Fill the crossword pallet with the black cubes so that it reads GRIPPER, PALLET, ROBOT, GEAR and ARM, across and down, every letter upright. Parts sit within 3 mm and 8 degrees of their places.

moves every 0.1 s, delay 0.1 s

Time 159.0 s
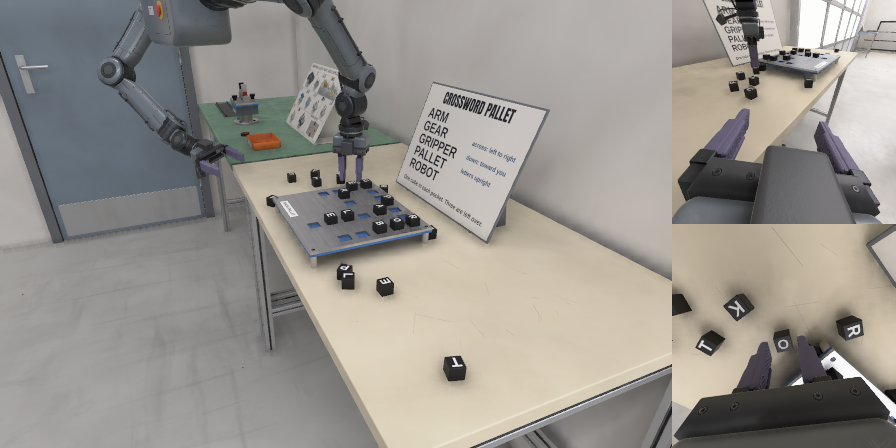C526 R509611547500600500596500471038e484487501 L416607572582518446443518420094e308546641

R499515500500495500500
R500515501
R500511500500499500477
R500506500
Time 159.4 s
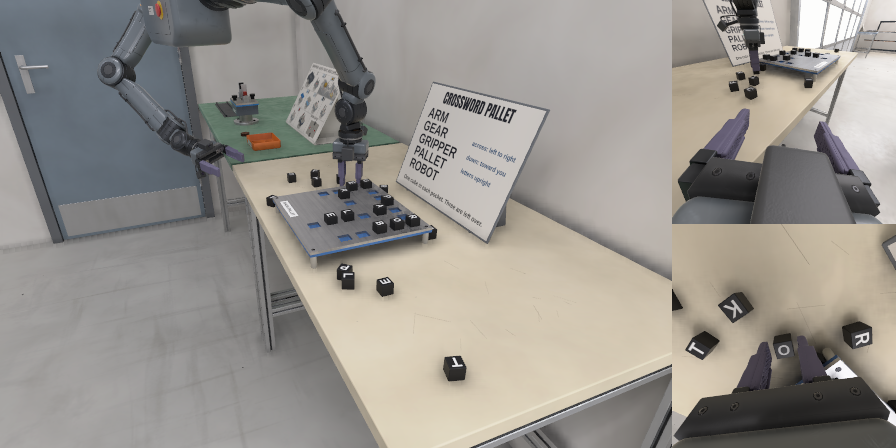C526 R508617547500600500597501476038e488489504 L416607572582518446443518420094e308546641

hold
hold
hold
hold
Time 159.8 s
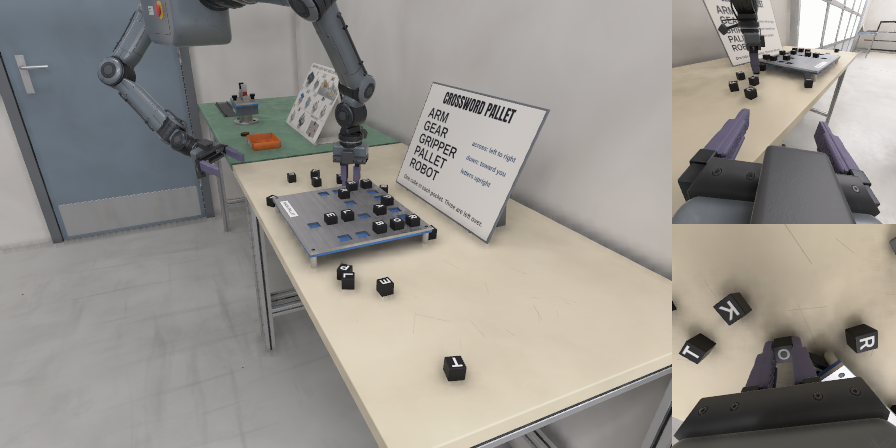C526 R508617547500600500597500476024e488489504 L416607572582518446443518420094e308546641

R500497500
R500486500
R500473498
R501463487499504500500
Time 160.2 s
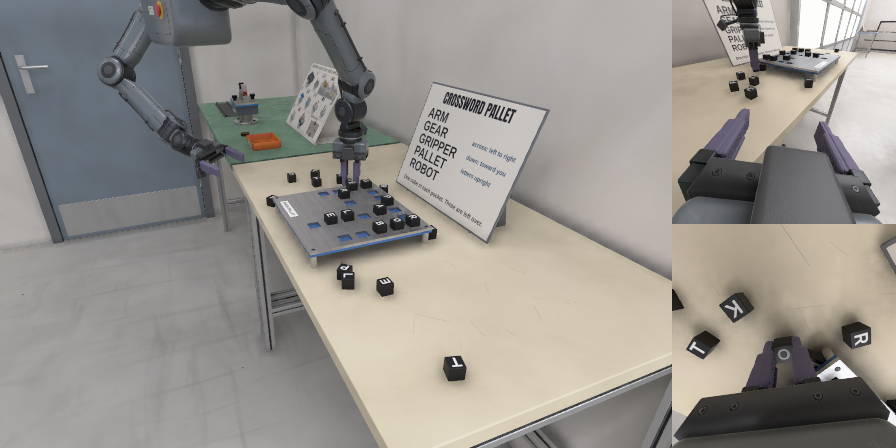C526 R509609546500600500597500475024e484487501 L416607572582518446443518420094e308546641

R501461475499508500500
R502473462500512500500
R503488451500515500500
R503496444500517500500e469494483
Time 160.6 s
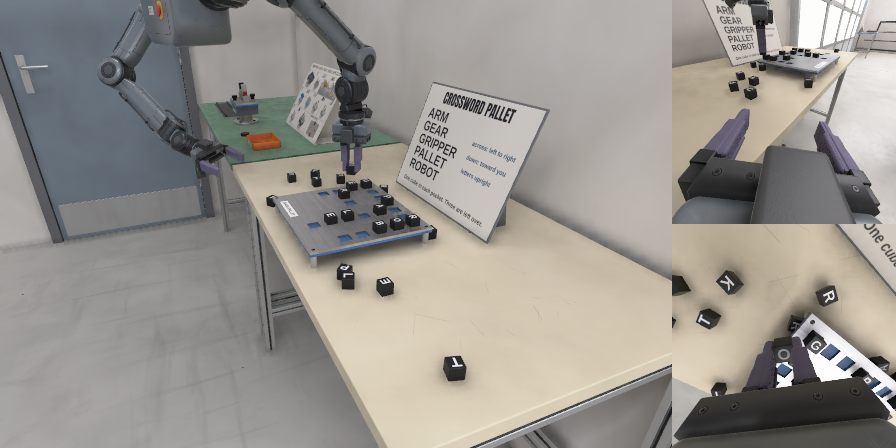C526 R509599527500600500590500456024e469482490 L416607572582518446443518420094e308546641

R504499442500517500500e472496487
R503500442500518500500e476496490
R503500442500518500500e483496494
R504500442500518500500e488498496
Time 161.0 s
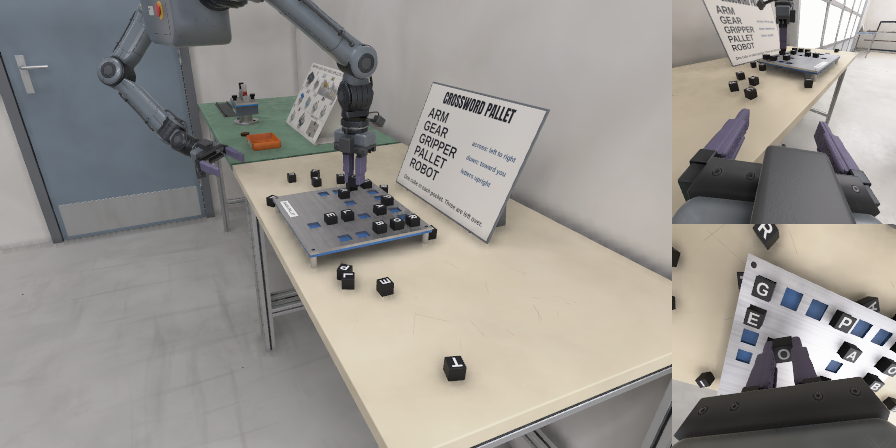C526 R511599504500600500577500436024e458480486 L416607572582518446443518420094e308546641

R504500442499518500500e490500496
R503500442499518500500e494501497
R503501442500518500500e500502499
R504507444500517499500e508506503 Le500500500
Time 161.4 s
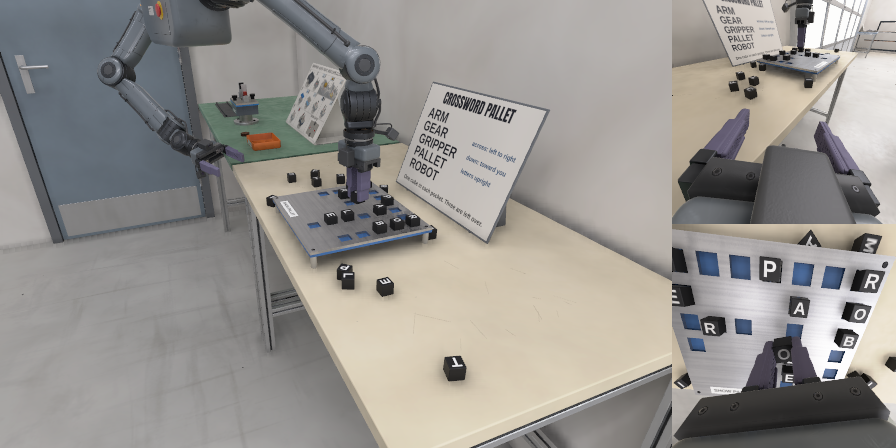C526 R512599478500600500556501417024e456481485 L416607572582518446443518420094e308546641

R504514449499515500500e516512505
R503515459499513500500
R502513471500509499500
R501507484500505499500
